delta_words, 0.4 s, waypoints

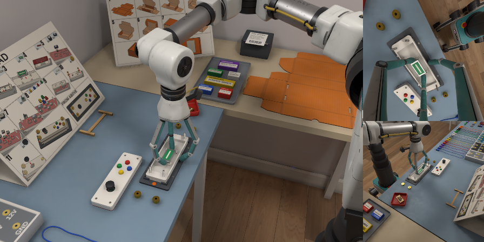R -17 647 664, 0 100 0, 17 0 -99, 47, tips 0 -34 199, 19 11 198, -29 17 200. Base. Camera 1470, 0 62 78, 100 -1 0

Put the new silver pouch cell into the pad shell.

R right 2 down 1 near 1 ccw 1 open 6t500498500i504502500m497502500 B500500500
